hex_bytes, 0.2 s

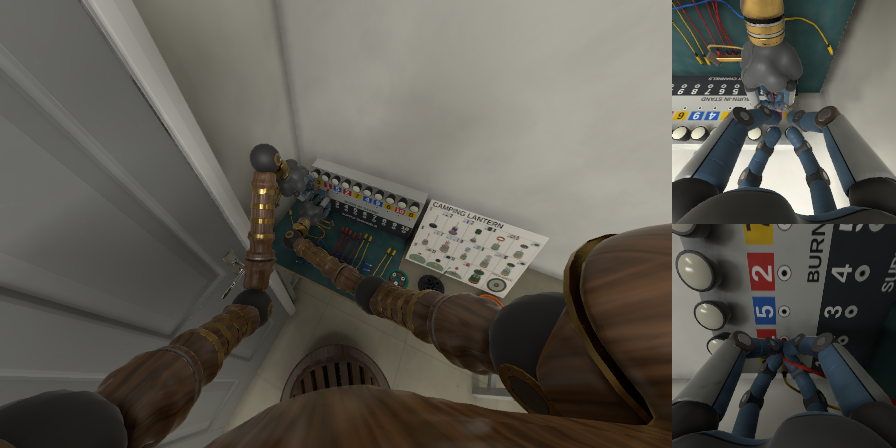R -52 786 733, 43 0 90, -64 71 31, 0, tips 0 -12 174, 10 0 172, -1 8 172, -10 0 173. L -131 646 634, 23 86 45, -90 36 -24, 19, tips 0 19 179, 19 0 179, 0 -20 179, -19 0 178. Base. Head -10 54. Camera 946, 0 81 58, 100 0 0

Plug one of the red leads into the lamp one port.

7FC80880D800800800FFF8008008008008008008008008008008008007FC804805800800800E71800800800800800800800800800800800800800800800800800
